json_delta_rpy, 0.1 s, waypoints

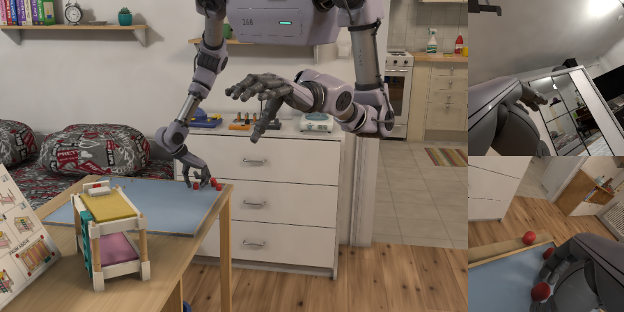R -105 -454 29, 0 0 -100, -84 54 0, 32, tips 15 23 124, 23 71 125, 5 70 125, -11 40 66, -27 38 60. L 476 232 478, 80 -27 -54, -56 -1 -83, 96, tips 15 12 123, 26 -105 124, 5 -106 125, -16 -106 122, -40 -102 103. Base. Camera 1226 815 679, -74 -61 -28, -63 78 0

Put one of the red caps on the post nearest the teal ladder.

{"right": {"position": {"x": 1.2, "y": 0.3, "z": 1.1}, "rotation": {"roll": -0.3, "pitch": -0.3, "yaw": -0.2}, "grip": 0.28, "thumb": {"thumb_x": 0.0, "thumb_y": 4.0, "thumb_z": 0.0}, "index": {"index_x": 0.0, "index_y": -4.0, "index_z": 0.0}, "middle": {"middle_x": 0.0, "middle_y": -5.0, "middle_z": 0.0}, "ring": {"ring_x": 0.1, "ring_y": 0.3, "ring_z": -0.3}, "little": {"little_x": 0.0, "little_y": 0.0, "little_z": 0.3}}, "left": {"position": {"x": -0.8, "y": -0.2, "z": 0.3}}}
